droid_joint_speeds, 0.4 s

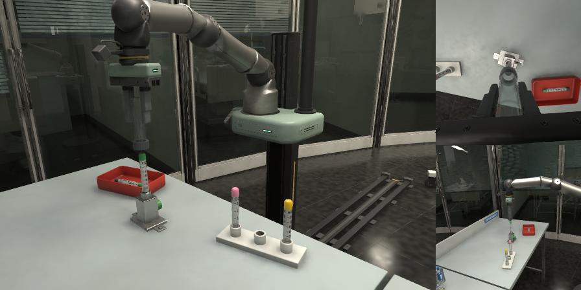R joints -4 62 41 36 -36 88 -173, 724 191 271, 2 1 -100, 33 -94 0, 31. Torso joints 585. Camera 1100 844 425, -66 -69 -29, -72 70 -3

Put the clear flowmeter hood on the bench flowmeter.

[0.03, 0.05, -0.02, 0.13, 0.00, -0.14, 0.03, 0.80, 0.000]
